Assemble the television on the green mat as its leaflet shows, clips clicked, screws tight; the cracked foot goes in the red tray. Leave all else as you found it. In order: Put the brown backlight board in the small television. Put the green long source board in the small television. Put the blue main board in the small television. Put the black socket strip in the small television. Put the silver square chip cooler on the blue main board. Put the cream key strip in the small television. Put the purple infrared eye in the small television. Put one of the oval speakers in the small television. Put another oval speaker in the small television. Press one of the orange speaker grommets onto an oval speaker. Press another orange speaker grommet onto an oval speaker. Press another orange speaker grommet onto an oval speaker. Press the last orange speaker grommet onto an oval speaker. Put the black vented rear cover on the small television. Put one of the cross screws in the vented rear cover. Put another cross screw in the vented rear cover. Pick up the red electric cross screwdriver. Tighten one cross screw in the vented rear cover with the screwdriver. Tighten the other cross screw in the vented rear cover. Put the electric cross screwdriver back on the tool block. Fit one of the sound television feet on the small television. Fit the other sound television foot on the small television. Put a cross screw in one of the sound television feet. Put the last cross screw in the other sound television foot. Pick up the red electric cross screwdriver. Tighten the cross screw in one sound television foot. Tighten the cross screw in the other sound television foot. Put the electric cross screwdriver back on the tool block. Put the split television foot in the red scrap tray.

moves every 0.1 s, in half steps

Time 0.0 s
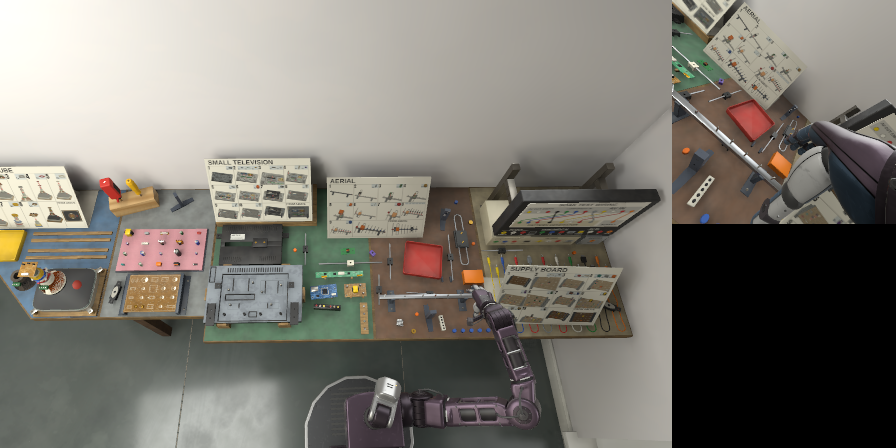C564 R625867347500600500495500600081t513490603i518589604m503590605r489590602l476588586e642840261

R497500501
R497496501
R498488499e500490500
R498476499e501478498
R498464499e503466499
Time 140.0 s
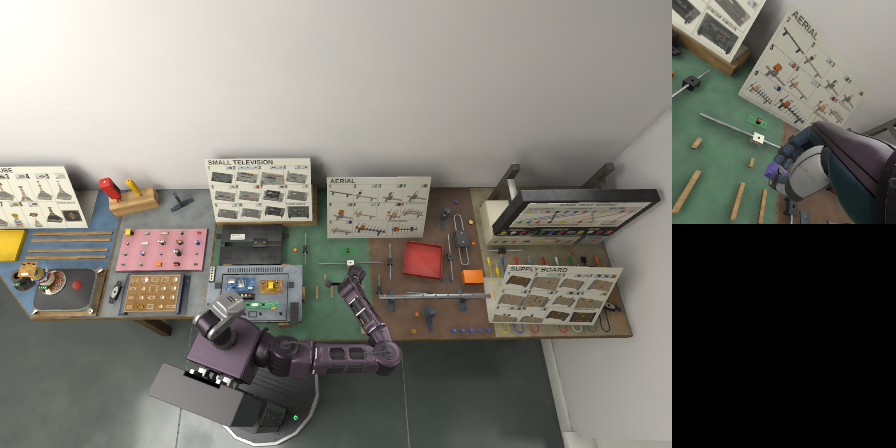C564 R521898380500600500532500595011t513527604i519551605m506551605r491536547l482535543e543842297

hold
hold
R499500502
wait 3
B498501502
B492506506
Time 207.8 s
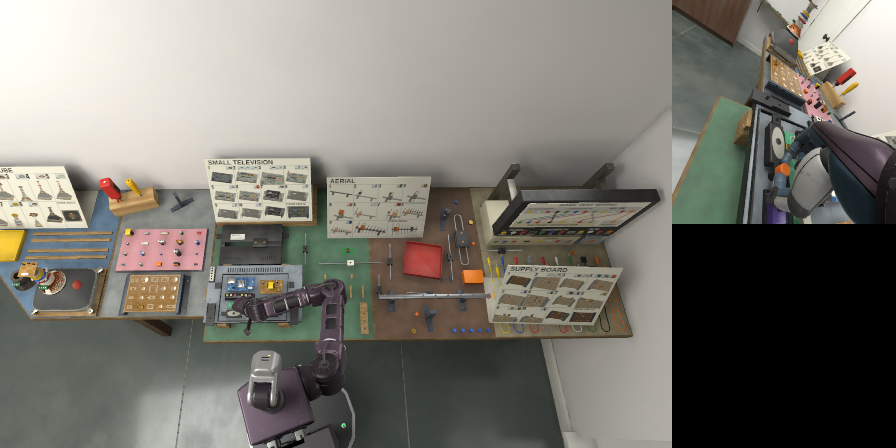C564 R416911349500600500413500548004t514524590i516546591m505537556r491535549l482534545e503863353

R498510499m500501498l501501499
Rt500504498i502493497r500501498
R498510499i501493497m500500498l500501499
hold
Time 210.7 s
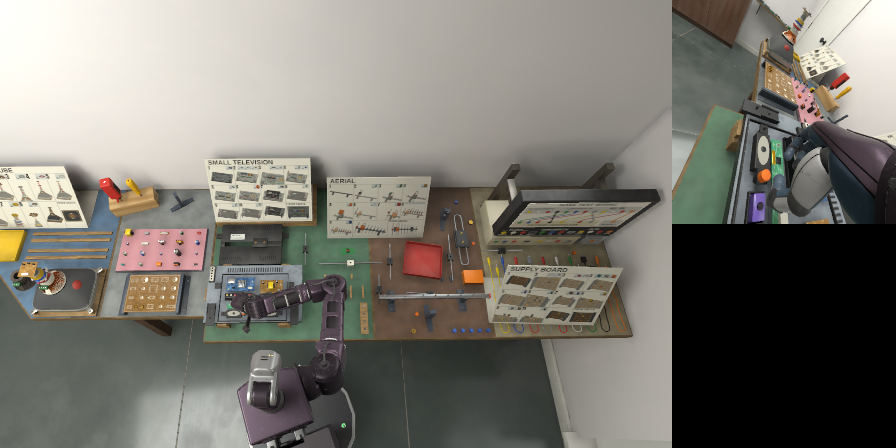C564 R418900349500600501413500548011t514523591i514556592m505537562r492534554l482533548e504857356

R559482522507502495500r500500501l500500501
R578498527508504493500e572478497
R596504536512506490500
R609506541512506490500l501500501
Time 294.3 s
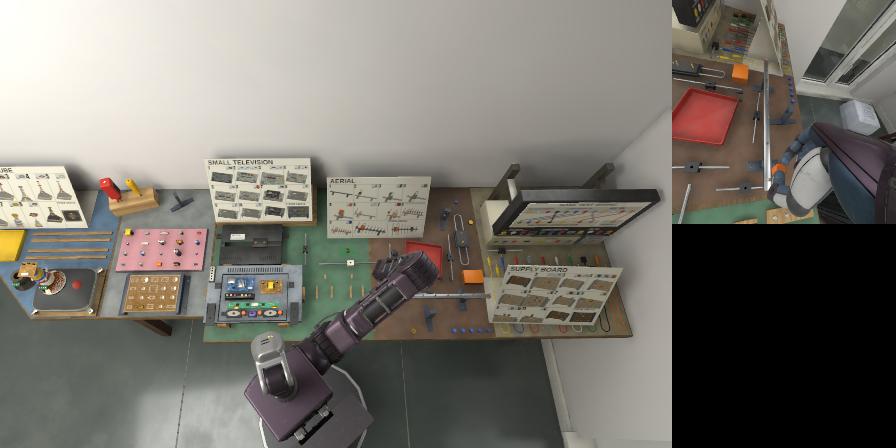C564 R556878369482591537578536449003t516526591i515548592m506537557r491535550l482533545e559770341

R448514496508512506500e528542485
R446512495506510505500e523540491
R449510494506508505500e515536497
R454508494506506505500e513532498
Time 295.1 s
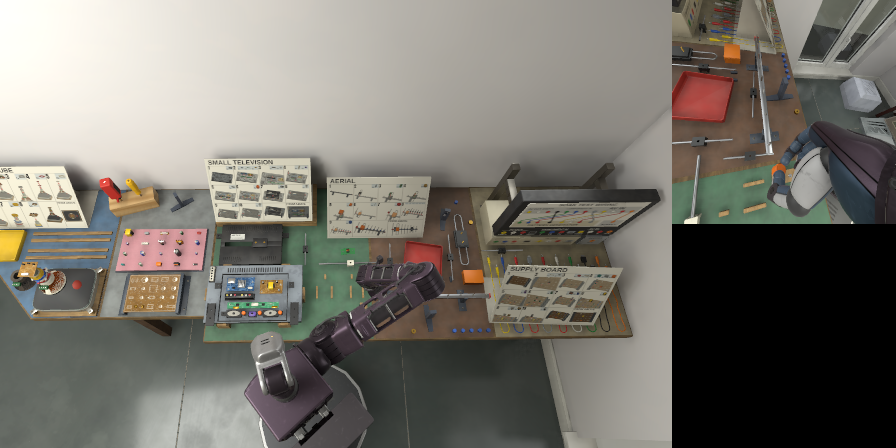C564 R541881368481587545570544444003t516526591i515548592m506537557r491535550l482533545e565781339

hold
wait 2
R496500500500502500500
R490504502500506500500
R482508504498512499500
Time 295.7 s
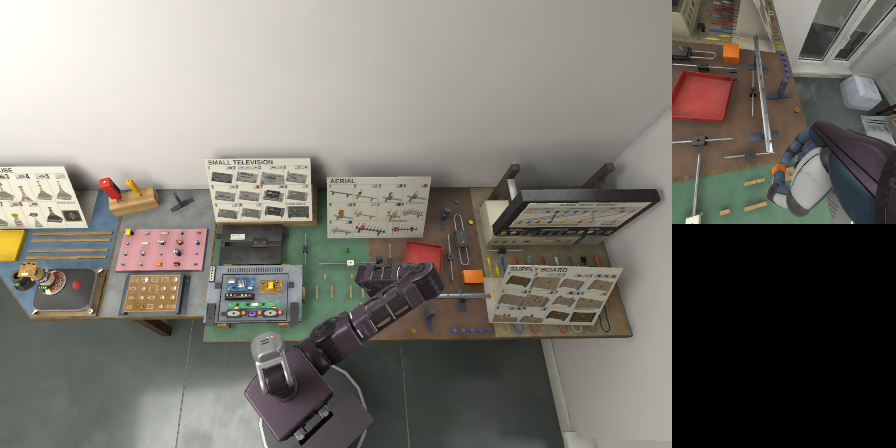C564 R540881368481587545570544444003t516526591i515548592m506537557r491535550l482533545e565782339

R474512507498520499500
R464516508498526499500
R455520508498532499500
R445524510496540498500
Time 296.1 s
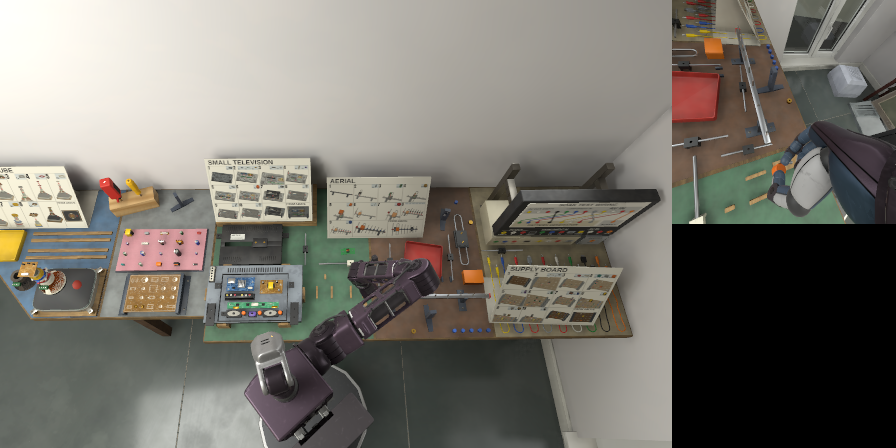C564 R534885370489588546560543432003t516526591i515548592m506537557r491535550l482533545e563789344

R435526511496548498500
R424528512496556498500
R410528512496564498500
R395526511496570500500
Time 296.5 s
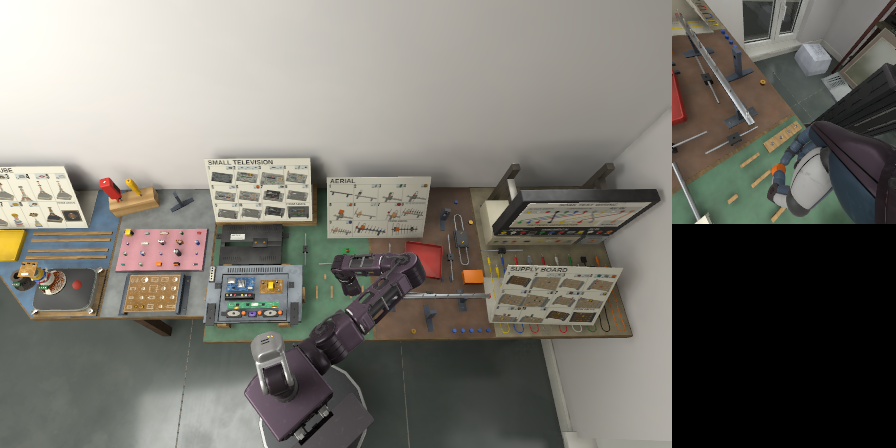C564 R521890373507589545532541414003t516526591i515548592m506537557r491535550l482533545e556802354

R383522509493578501500e429562558
R371516505493584501500e418546559
R358504505495588502500e409528558
R352498495494592503500r500500501e411520550
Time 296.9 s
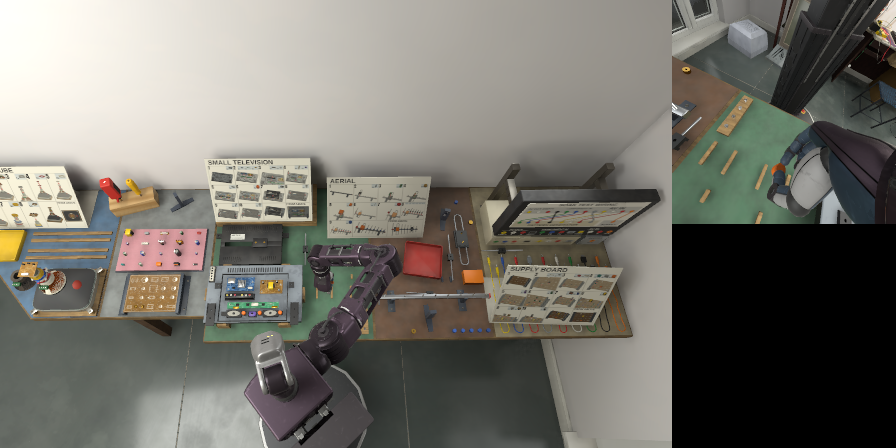C564 R498893374528591531482536409003t516526591i515548592m506537557r491535550l482533545e541812365

R347488490495594504500t501504498i501496498e414508543
R351478483495590506500t501505498i501496497m500500499r500501500e424504533
R354470478496586507500i501495497m500501498r500501498l500501499e430498527
R363466474496582507500t500506497e440496520
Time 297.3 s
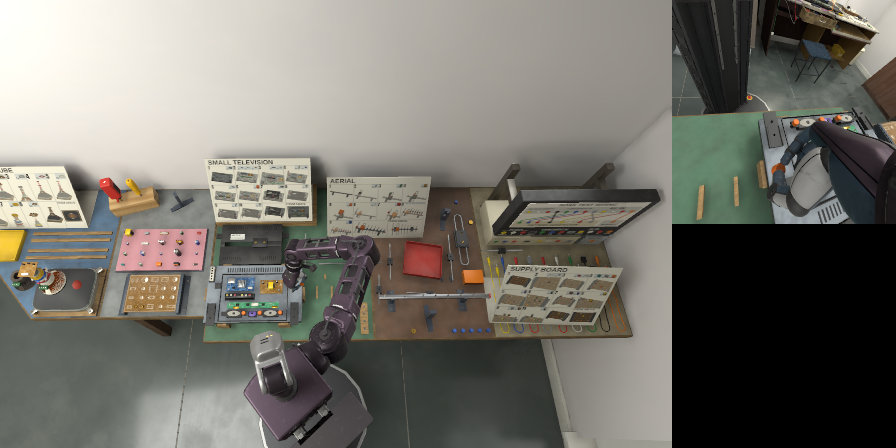C564 R469890371537593507432532434004t516526591i515548592m506537556r491535550l482534545e525813373

R371462471498576508500t500507497i501494497m500501498r500501498l500501498e446492517
R383460469500568509500m500500498e452490514
R390458468500562509500r500500499e453488512
R402458467501558507500m500500499r500500499e454486510
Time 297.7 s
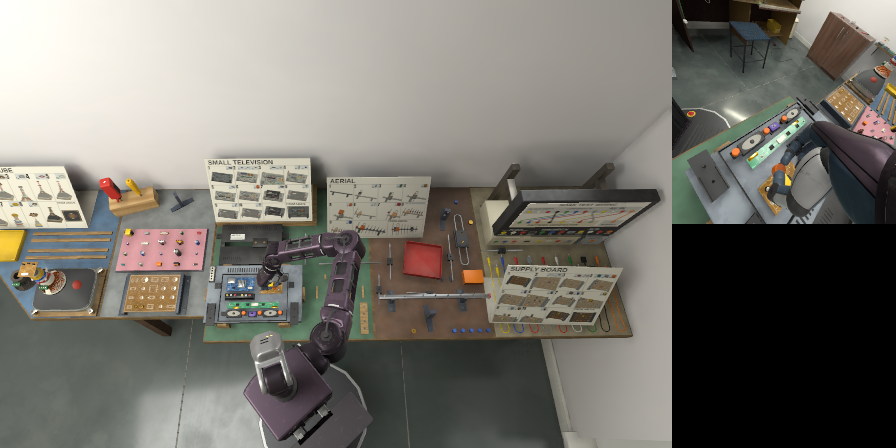C564 R445882365532594490408528473004t516526591i515548592m506538553r491536548l481535543e514811376

R409456466499554506500e451486508
R416458466500550504500e449482507
R421458466502548505500t501505498i501496498e450482505
R426460468502546505500t501504498e446476504
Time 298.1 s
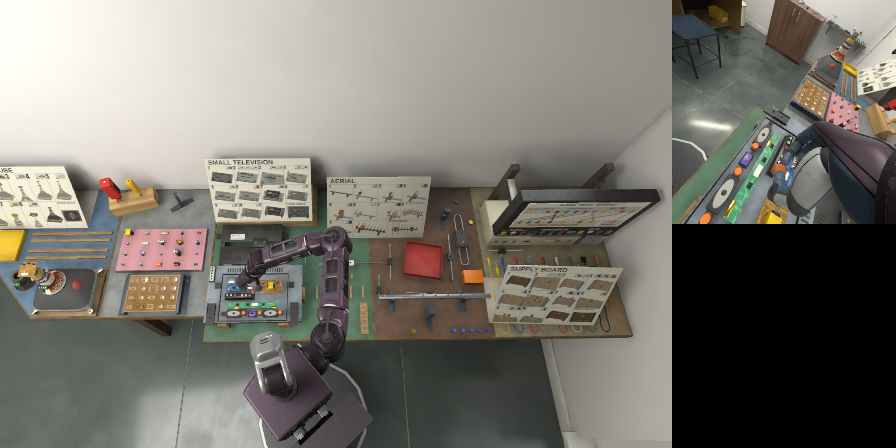C564 R428874359524595480403525505004t516526591i515548592m506538553r491536547l481535543e503808378

R432460467502544505500t500503499i500497499m500500502r500500501l501500501e447476502
R435460469502542505500r500499502l501500502e442470499
R441462467503538504500m500499503l501499502e443468497
R444464469503536504500r500499502e442468495
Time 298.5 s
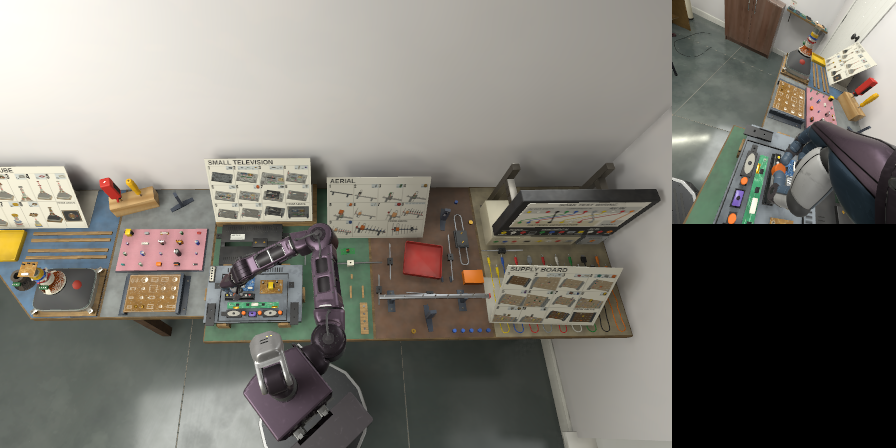C564 R417868354516596476407523529004t515526591i515548592m506538555r491535549l482535544e492802378

R447466468503536504500e439468491
R450466470503534504500e443464488
R456468472501530503500e447460486
R461472475501528503500e450464483
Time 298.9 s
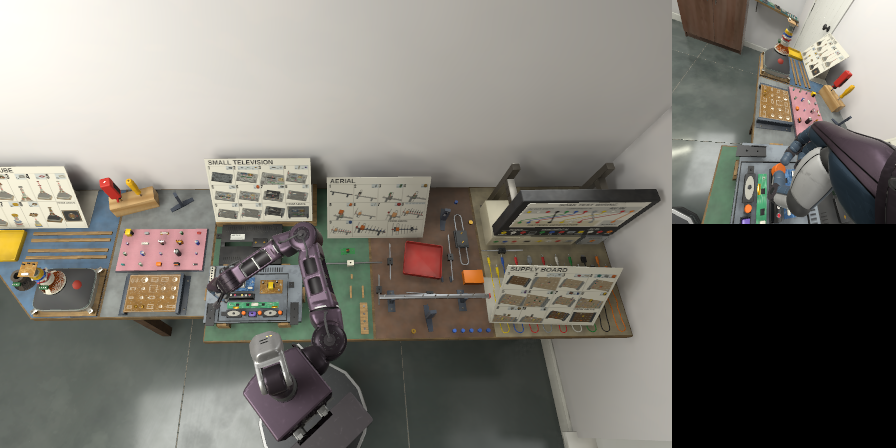C564 R405861348508596475417520552003t515526591i515548592m506537556r492535550l482534545e481796376

R466472478501524503500t501504498i501497498e455468483
R471478478504520502500e457472482
R478484482502516501500m500500501e465476484
R484490487502512501500
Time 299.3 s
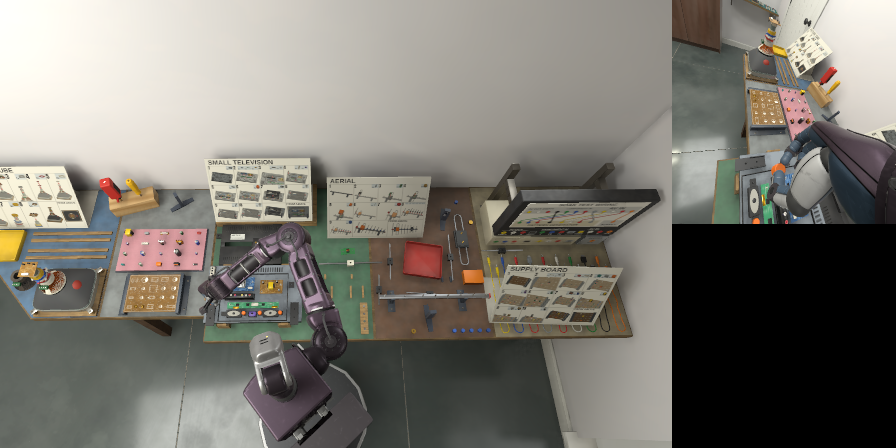C564 R399857344503597475425519563003t516526591i516548592m506537556r492535550l482534545e473790373

R490490493500508500500l500500501
hold
R498498495
hold
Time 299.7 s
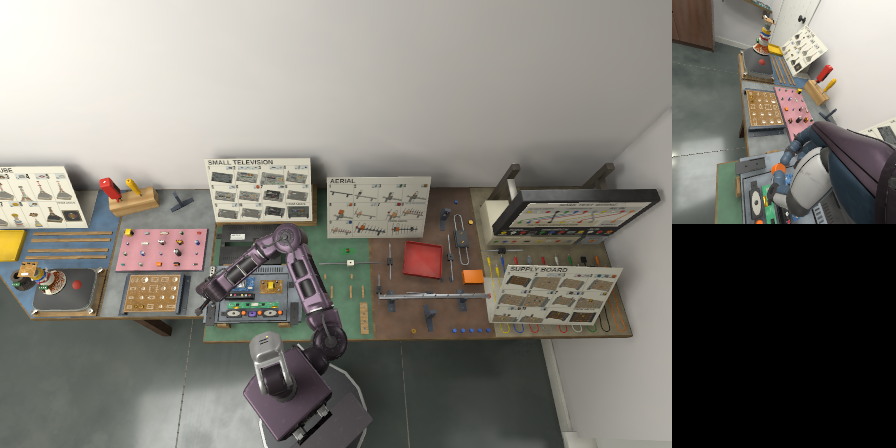C564 R398855344502597475427519566003t516526591i516548592m506537557r492535550l482534546e471789372

hold
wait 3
R502500496
hold
hold
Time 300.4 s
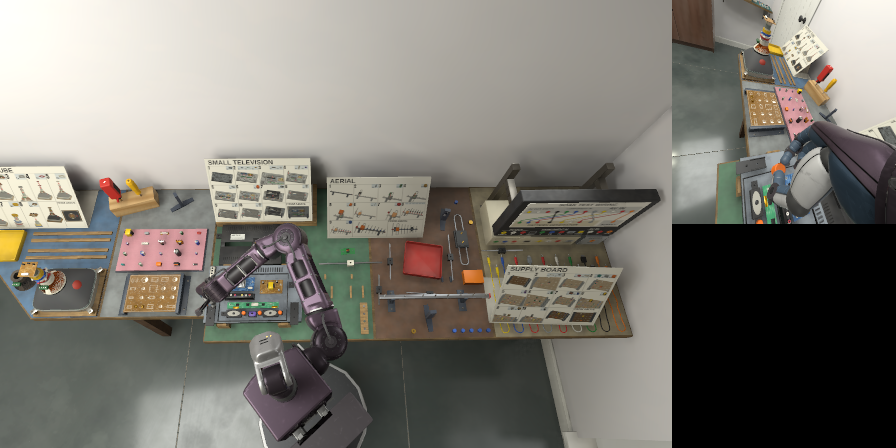C564 R398856344502597475427519566003t516526591i516548592m506537557r492535550l482534546e471789372

hold
hold
R500506496e500504500
R500518496e500518500
R500536496e500534500
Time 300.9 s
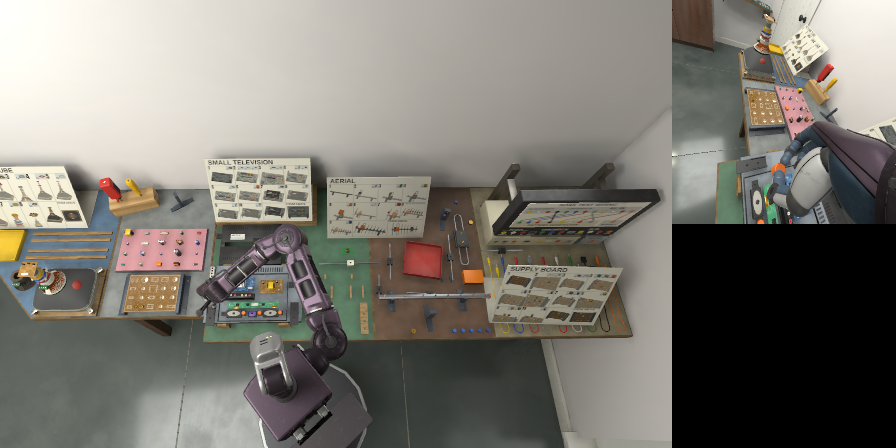C564 R398858343502597475427519566003t516526591i516548592m506537557r492535550l482534546e471790372

R499550497e500548500
R499560497e498556499
R499558497e500558500
R499554497e500554500
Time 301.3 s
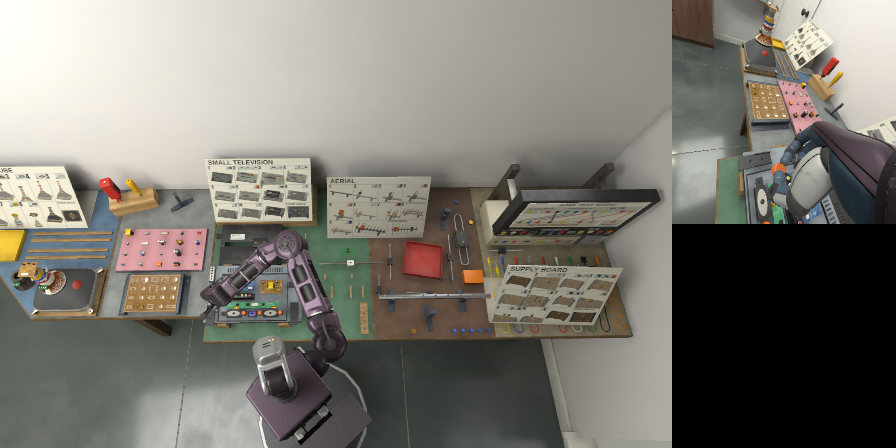C564 R398868343502597475427519566003t516526591i516548592m506537557r492535550l482534546e471800372

R499548497e500550500
R499548497e500548500
R499544497e500546500
R499544497e500544500
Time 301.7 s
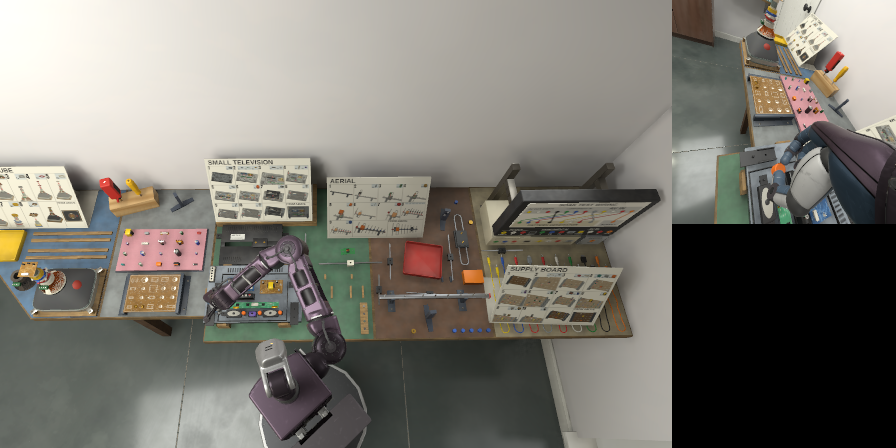C564 R398879344502597475427519566003t516526591i516548592m506537557r492535550l482534546e471810372

R501540498e502542501
R502534496e501536498
R500520496e503526499
hold
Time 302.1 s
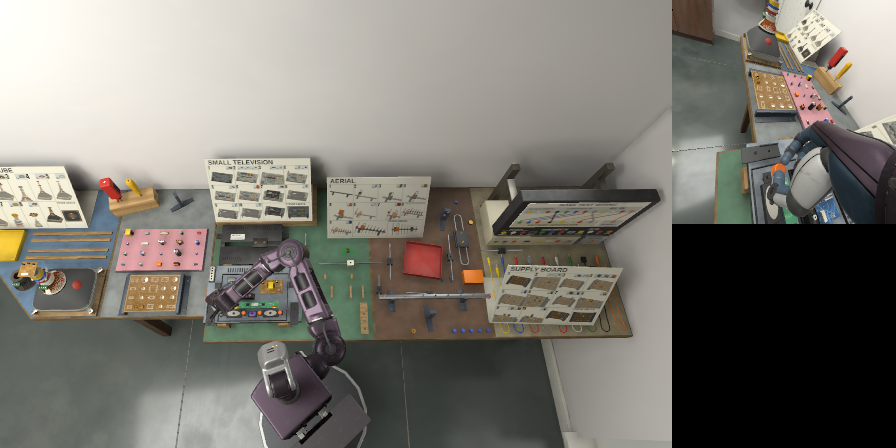C564 R398884343502597475427519566003t516526591i516548592m506537557r492535550l482534546e471817372

R499500497
hold
hold
hold
R499510502
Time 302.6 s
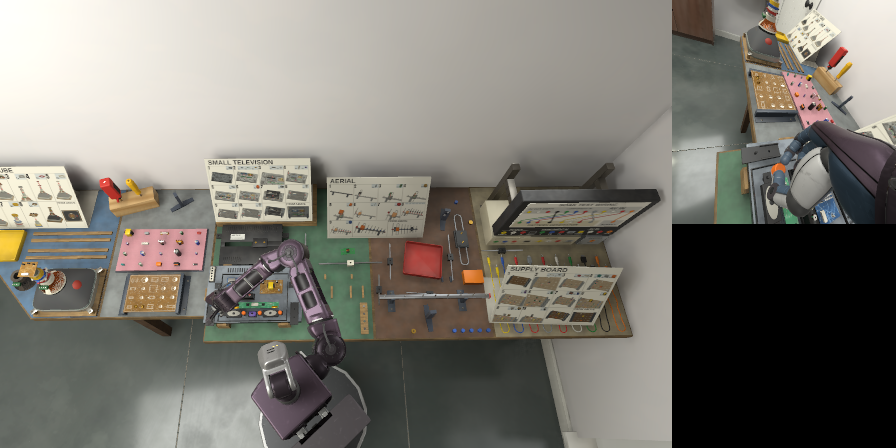C564 R398884343502597475427519566003t516526591i516548592m506537557r492535550l482534546e471817372

R500524504
R498548512
R497570519
R496584521
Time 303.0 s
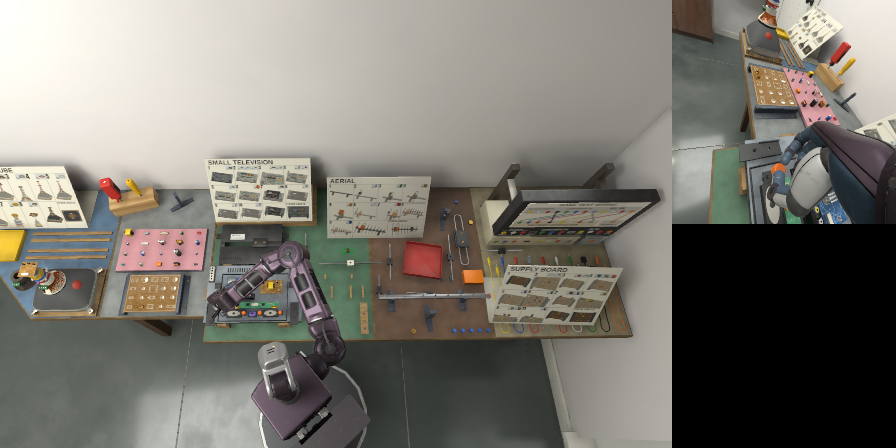C564 R398890345502597475427519566003t516526591i516548592m506537557r492535550l482534546e471823373

R496582516i500497499e489548499
R498564508m500500499l500500499
R500542500t500505497i500496498r500500499
R500520496t500504498m500501498l500501499
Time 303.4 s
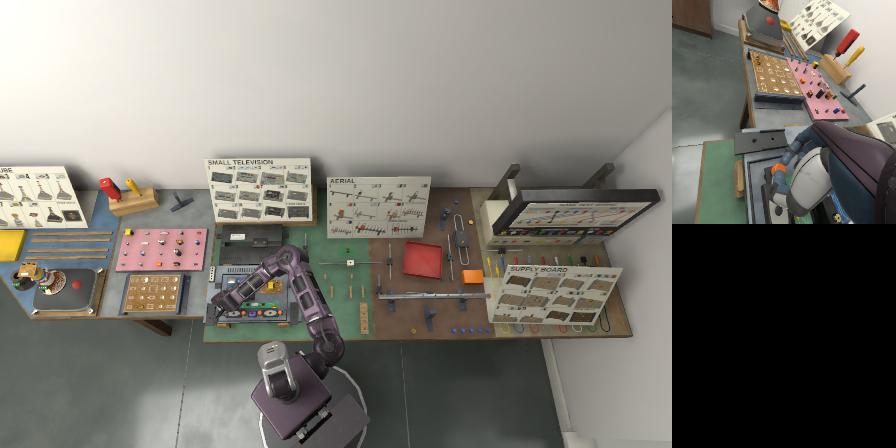C564 R398906348502597474427519566003t516526591i515548592m506537556r492535550l482534545e470831372

R499506497t500503499i500497499m500500499
Rm500500501l501500500
Rr500500501
hold
hold
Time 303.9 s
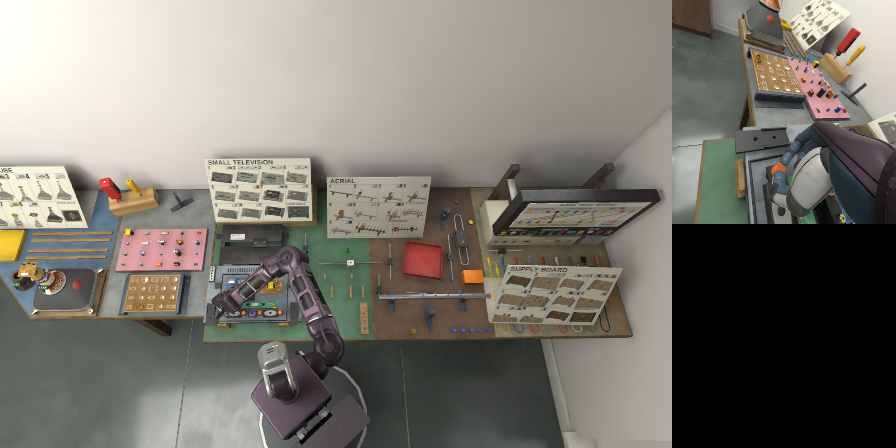C564 R398906348502597475427519566003t516526591i515548592m506537557r492535550l482534545e469831372

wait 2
R502500496
R502502496
R500506496
R499506497
R499506497
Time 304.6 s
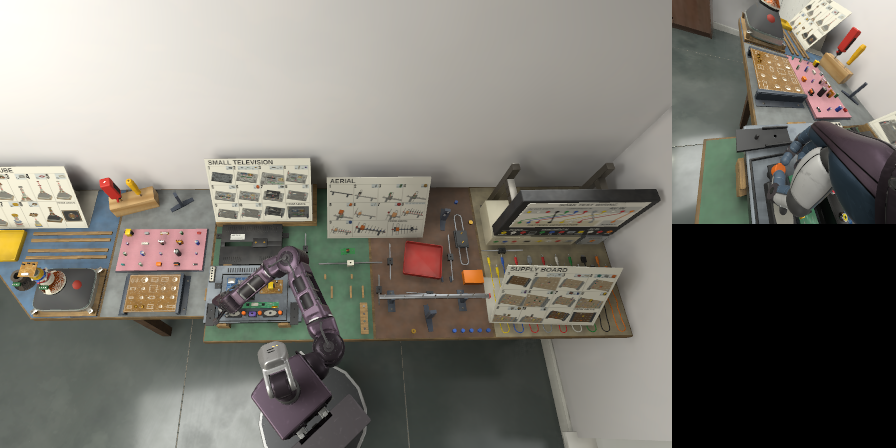C564 R398907348502597475427519566004t516526591i515548592m506537557r492535550l482534545e469832372

R499504497
R499504497
R499504497
R499504497
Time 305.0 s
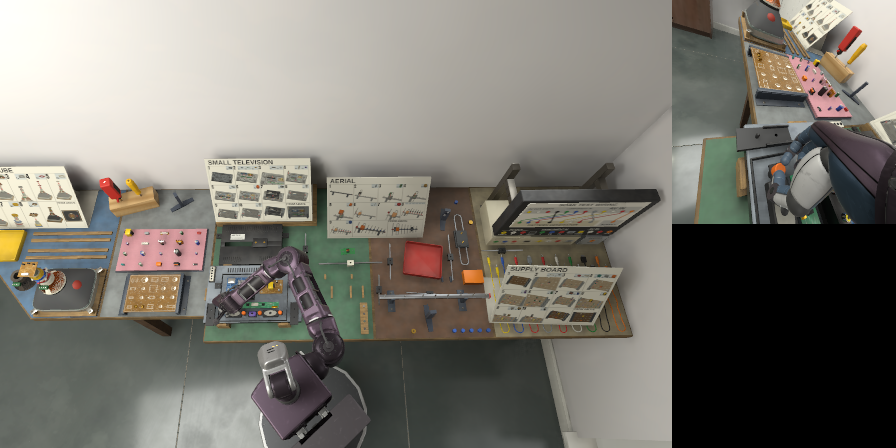C564 R398908348502597475427519566003t516526591i515548592m506537557r492535550l482534545e469833372

R501504498
R501504498
hold
Ri500497498l500500501
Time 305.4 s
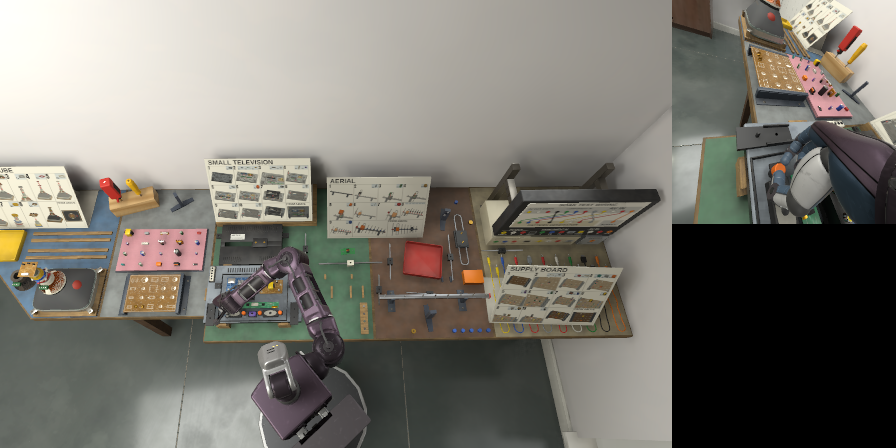C564 R398909348502597475427519566004t516526591i515548592m506537557r492535550l482534545e469833372

Rt500504498i501497498
Rt500505498i501496498m500500499r500501499l500500499
Rt500506497m500500498r500501498
Rt500505498
Rt500502499i500499499m500500501r500499500l500500501
Rt500499500i500501500r500500501
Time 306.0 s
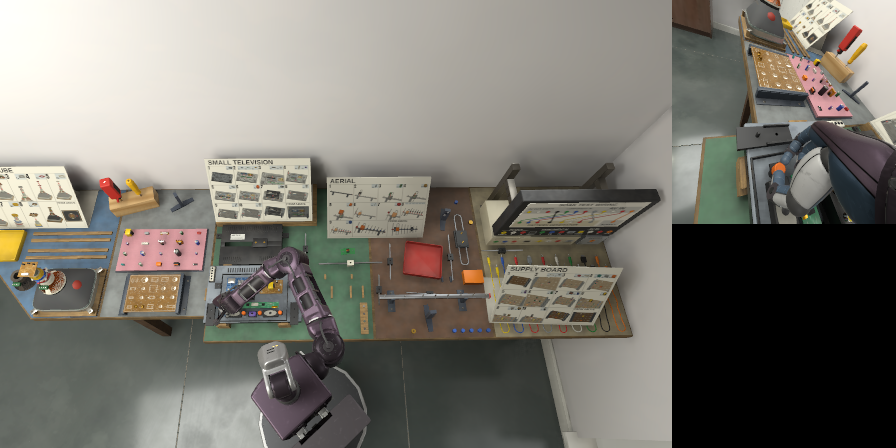C564 R398909348502597475427519566004t516526591i515548592m506537556r492535549l482534545e469833372

Rt500496500i500503500r500500501
Rt499494501i499506500r500500501
Rt499495500i499507500m500500503r500499502l500500501
Rt499500500m500500504r500498503
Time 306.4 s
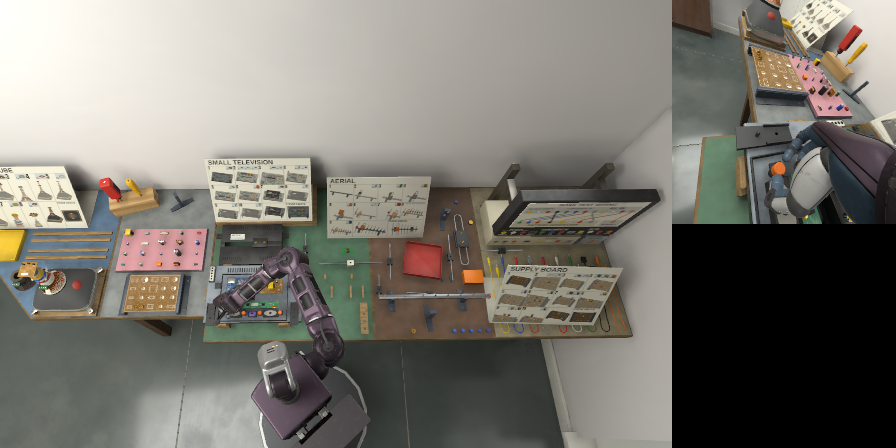C564 R398909348502597475427519566011t516521591i515554592m506537557r492535551l482534546e469834372

Rm500500504l500500502
R499498497t499502500m500500503r500499502
R499492497r500500502
R499482497l500500501
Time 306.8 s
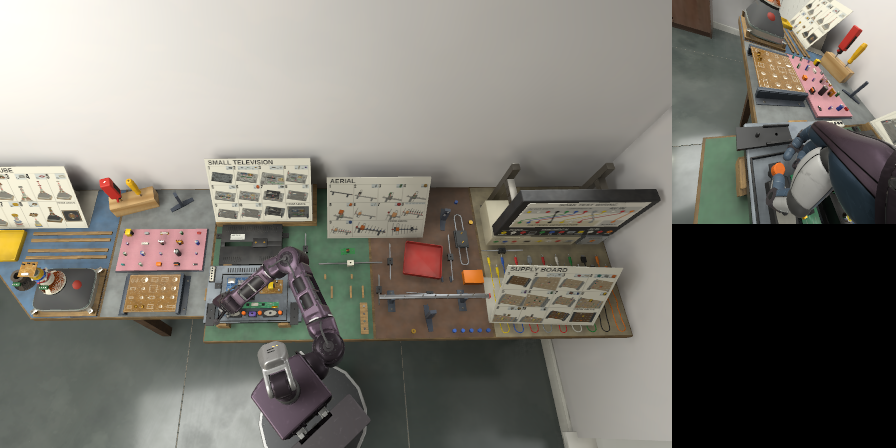C564 R398908348502597475427519566011t515523591i515556592m506537562r492533554l482534548e469833372

R499466497r500501502l501499502
R499452497
R499444497501500498500
R499442497
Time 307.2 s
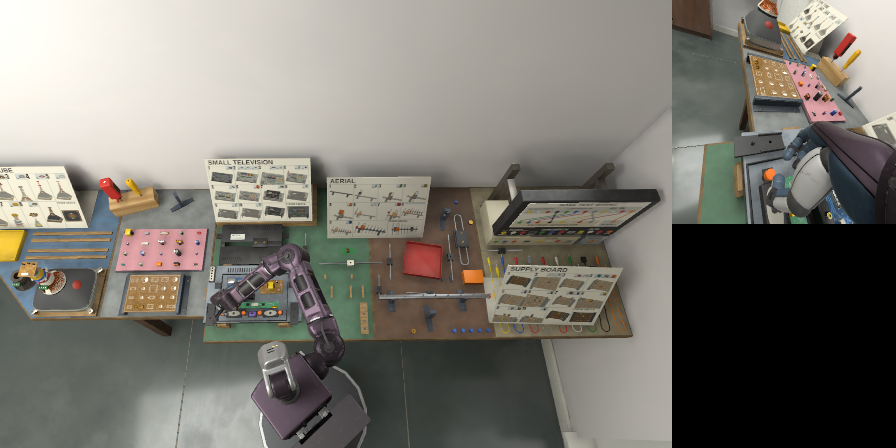C564 R398899348502597475427519566011t515523591i515556592m506537562r492534556l482533550e470828373

R499454497e503464499
R499472497
R499486497
hold
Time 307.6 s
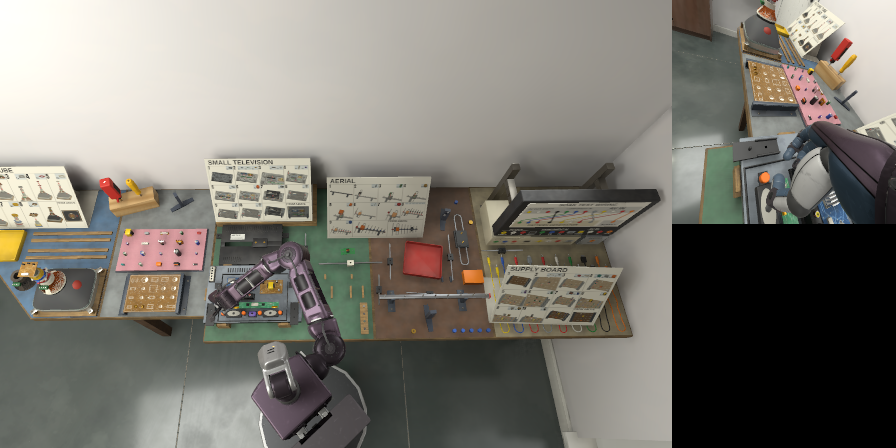C564 R398894348503597475427519566011t515523591i515556592m506537562r492534556l482533550e471823372

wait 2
Ri500501501m499500501
Rt500494506i500508508m499501510
Rt500482513i501520513m498512529
Rt500475513i503528511m499531540
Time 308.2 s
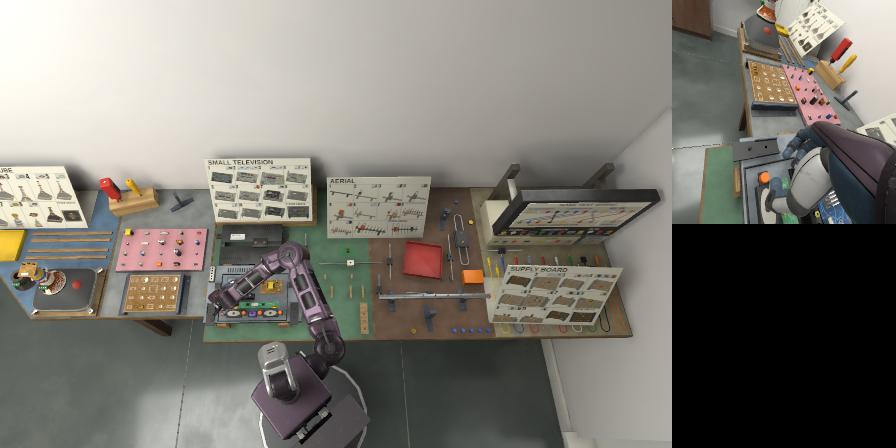C564 R398894348503597475427519566022t515517598i514565601m505538574r492534556l482533550e471823372

Rt500473506i504521505m500548532
Rt498483500i505510500m501538514
Rt498491498i503504498m502524501
Rm501511499
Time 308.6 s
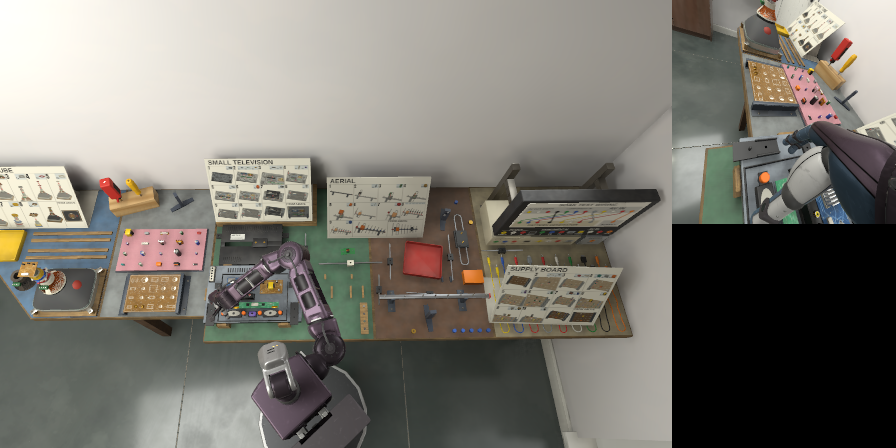C564 R398894348503597475427519566081t513491604i519587605m505584605r492534556l482533550e471823372

hold
hold
hold
Rt500503501i500502500m500499500
R500500504502496501500t500507502i500501500
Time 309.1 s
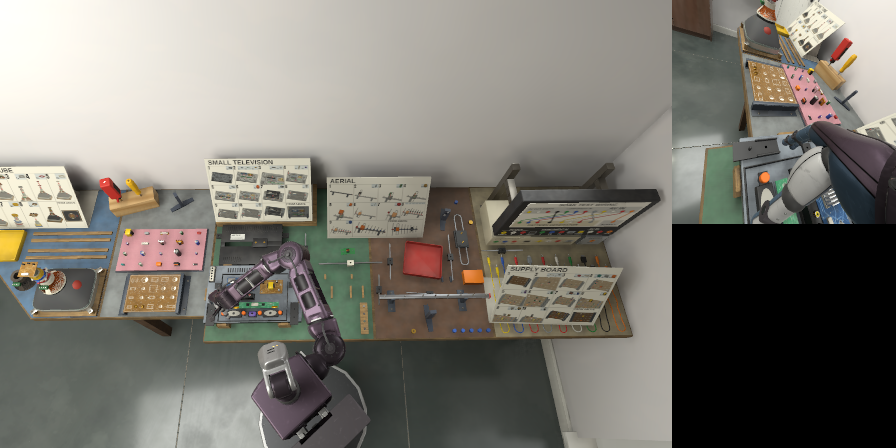C564 R398894348503597475427519566081t513491603i520586605m505589605r492534556l482533550e471823372

R499502515504492502500t500514503i500497501m500495501r500500499l500500499
R496506534505482503500t500505501i500499500m500499500r500499500l500500501
R495508549509474505500t500510501i500495501m500495500r500500499l500500499
R494512569511464506500t500495499i500500499m500498500r500500501l500500501
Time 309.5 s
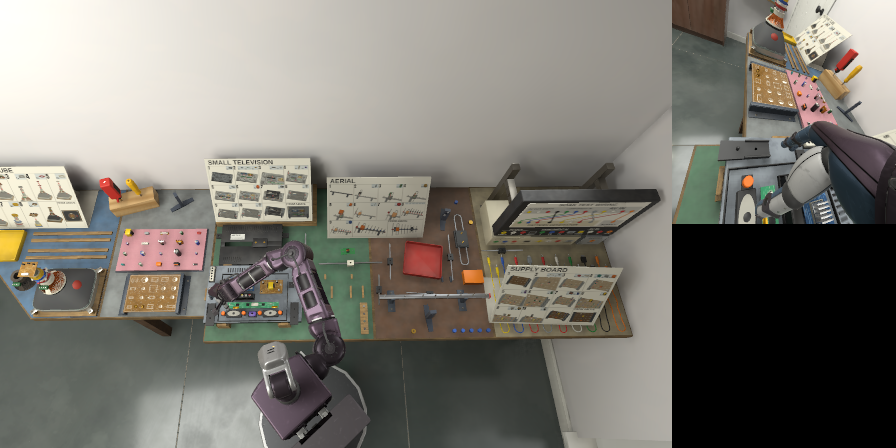C564 R397896356504598480418515556069t513501606i519580607m505585605r492534555l482533550e474824374

R494514580512456506500t500502500i500501499m500497500r500500499l500500499e527500509
R494516589514452507500t500493499i501505498m500500499r500500501l500500501
R493514591515452510500
R493516591516452508500m500501500
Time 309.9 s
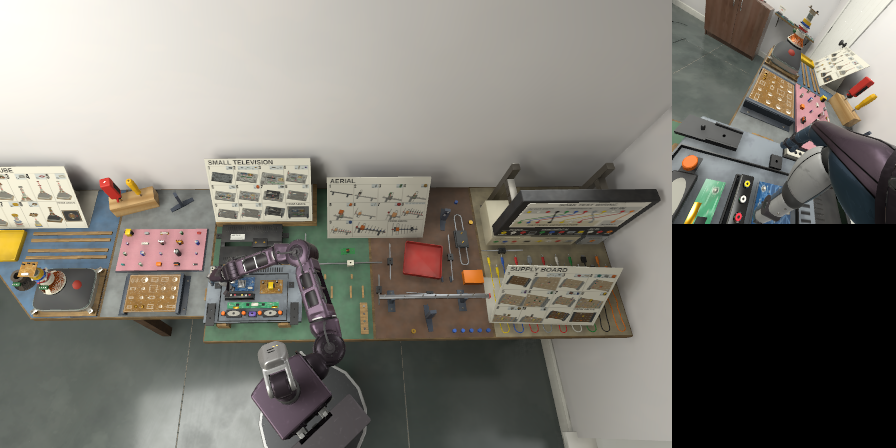C564 R396899374504599489404506529075t513495605i520581607m505584605r492534556l482533550e478825375

R494514589516454508500
R494512580514458507500r500500499
R495512565512464506500
R497508544509474505500
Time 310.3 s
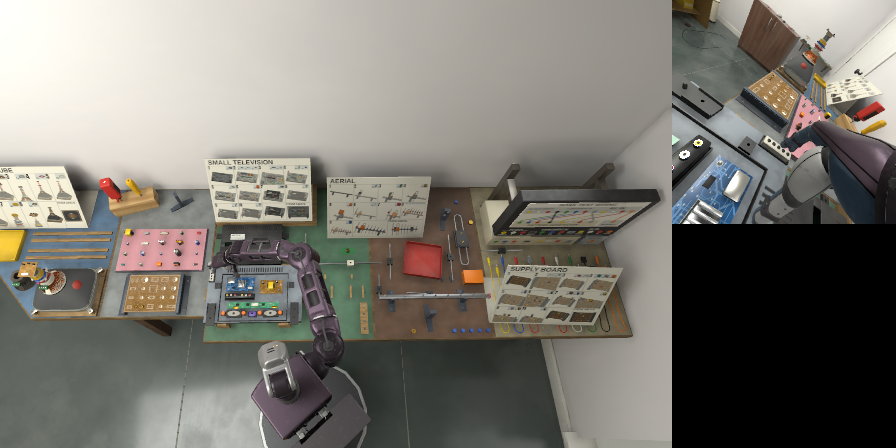C564 R395902389501600498400501504076t513494605i520581607m505585605r492534555l482533550e478834375

R498506526507482504500
hold
hold
R501498498500500500500
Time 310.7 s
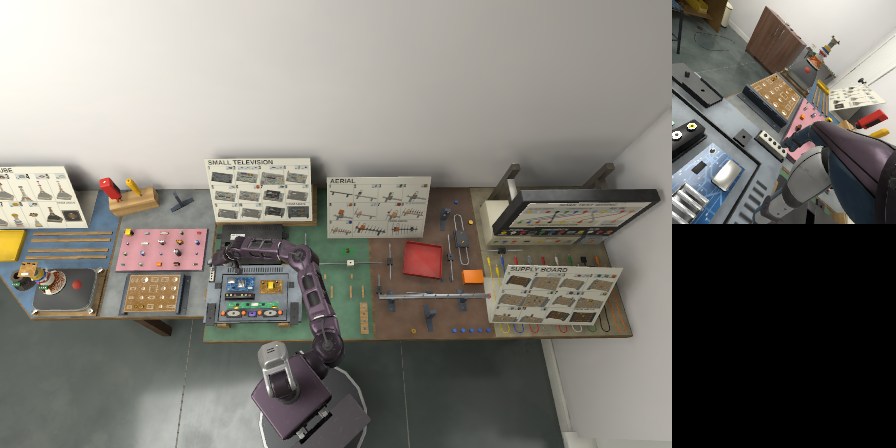C564 R395902392500600500400500498076t513494605i520581607m505585605r492534555l482533550e478838375

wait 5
R499498497
hold
hold
R499498497 B500497500
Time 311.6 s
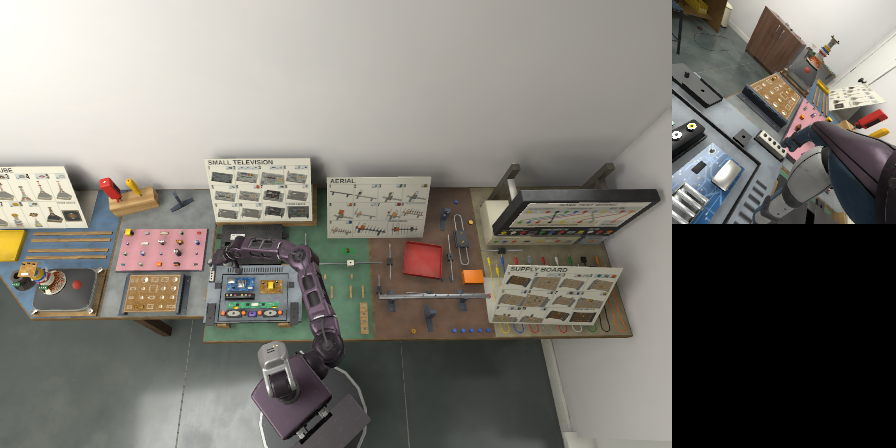C564 R395902392500600500400500498076t513494605i520582607m505585605r492534555l482533550e478838375

B502488500
B503474500
B505462499
R506500505 B506452499
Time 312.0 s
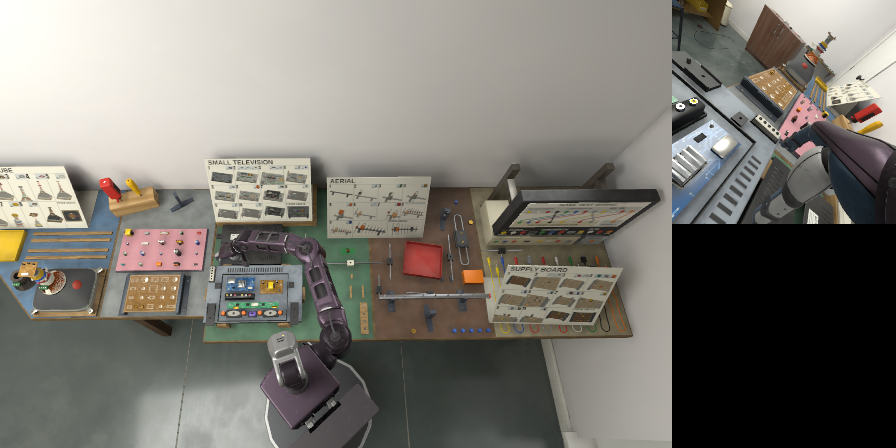C564 R403902401500600500400500498077t513494605i520582607m505585605r492534555l482533550e484838382

B506446499
B506443499
B507444499
B506451499
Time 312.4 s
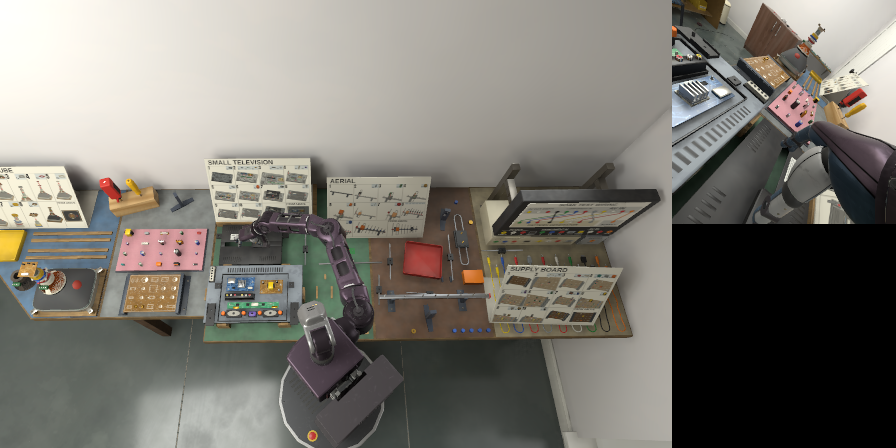C564 R420902420500600500400500499077t513494605i520582607m505585605r492534555l482533550e501838399

B505459499
B504470499
B502484500
hold
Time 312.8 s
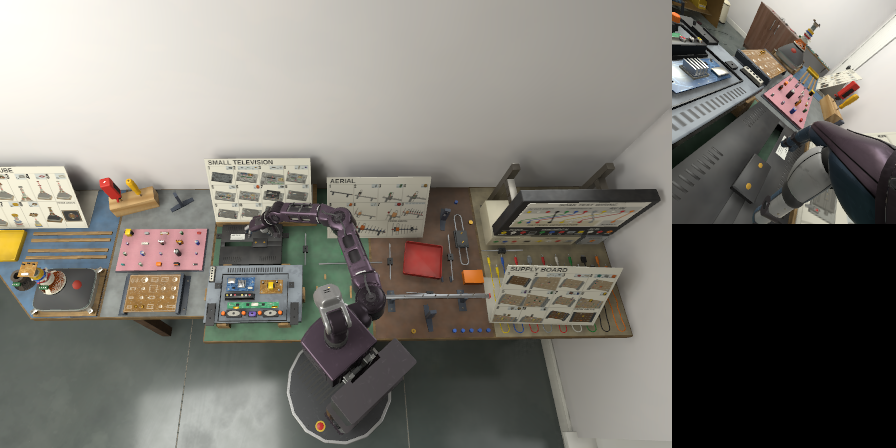C564 R427902428500600500400500499077t513494605i520582606m505585605r492534555l482533550e509837409

hold
hold
hold
R504500502
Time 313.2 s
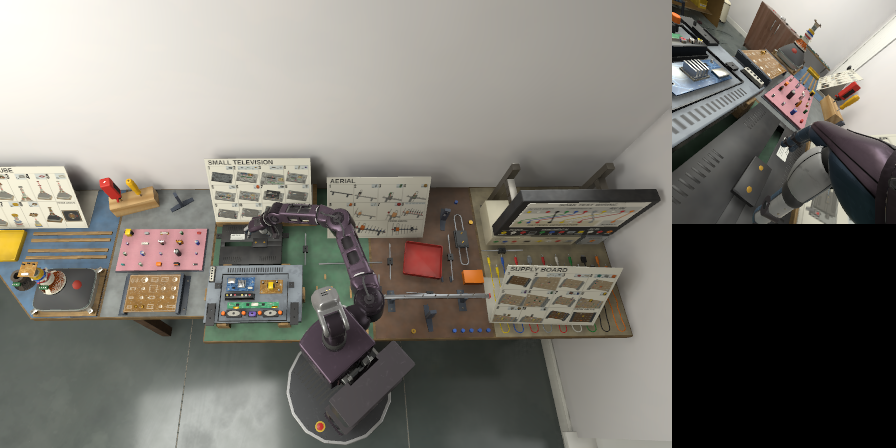C564 R427902427500600500400500499077t513494605i520582606m505585605r492534555l482533550e510838409

Ri500502499
hold
hold
hold
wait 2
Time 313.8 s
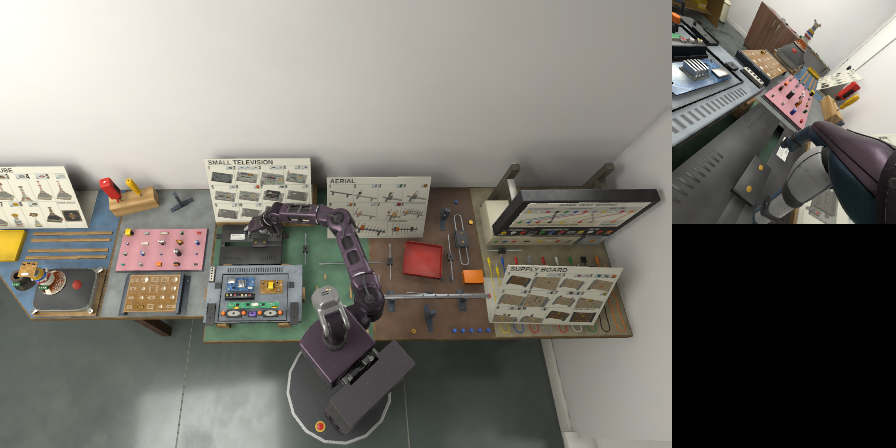C564 R427902427500600500400500499076t513494605i520581607m505585605r492534555l482533550e510838409

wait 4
R499508497
R497520496
R493542492
R491558491
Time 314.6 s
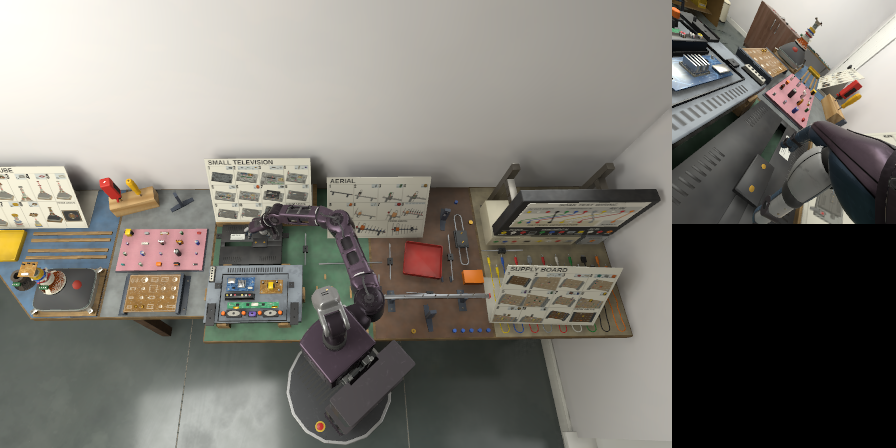C564 R426906427500600500400500499076t513494605i520581607m505585605r492534555l482533550e508840409

R493566492500498500500
R497562496
R499546497
R499530497
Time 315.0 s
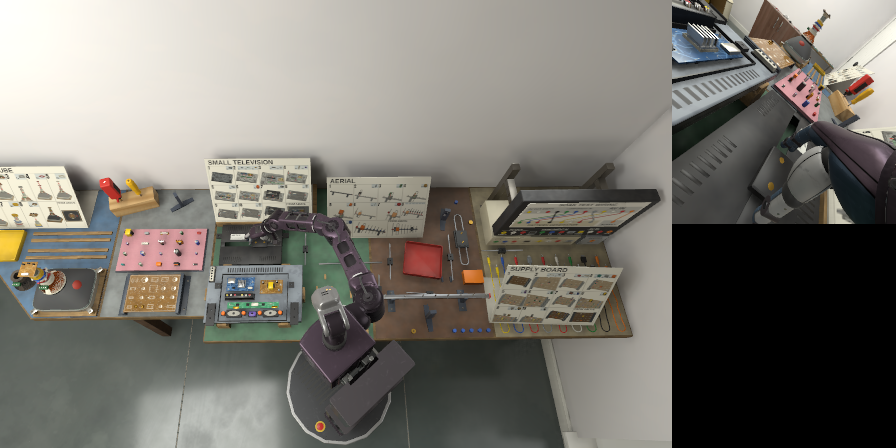C564 R425918426500600500400500498076t513494605i520581607m505585605r492534555l482533550e505849406

R499514497
hold
hold
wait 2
Rt500511500i500494499m500488500
